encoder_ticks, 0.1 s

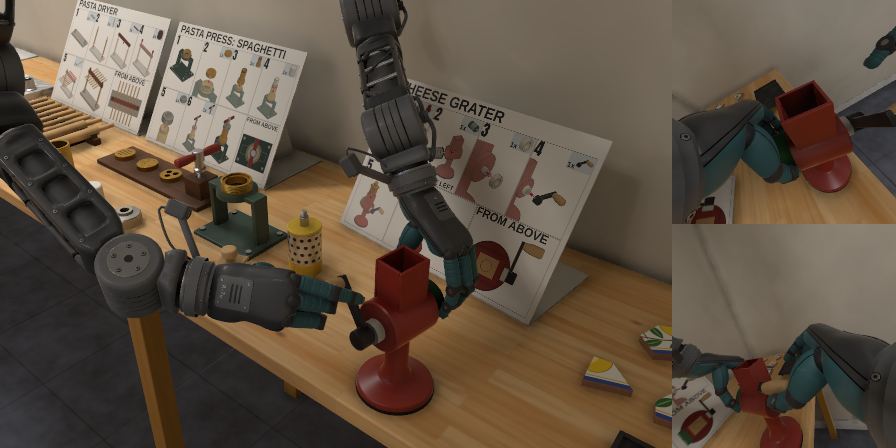R joints -13 15 -6 83 117 -37 -57, 453 -141 194, 22 86 -45, 94 -6 34, 40, tips 15 9 124, 15 84 125, 6 44 74, -10 40 66. L joints 11 9 -46 82 -9 -53 57, 481 0 130, -1 -17 -98, -100 -2 2, 47, tips 15 -15 124, 20 -82 125, 4 -72 124, -12 -74 122. Torso joints 689. Camera 865 -546 637, -61 60 -52, 71 71 0
1902,2219,1975,2994,3384,1623,1400,40,15,9,124,15,84,125,6,44,74,-10,40,66,2173,2152,1525,2985,1944,1443,2698,47,15,-15,124,20,-82,125,4,-72,124,-12,-74,122,689

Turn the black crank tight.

1988,2265,1914,2993,3310,1715,1508,39,15,9,124,16,84,125,6,44,74,-10,40,66,2174,2150,1525,2983,1943,1443,2699,32,18,-34,121,20,-66,123,4,-73,123,-12,-74,122,690
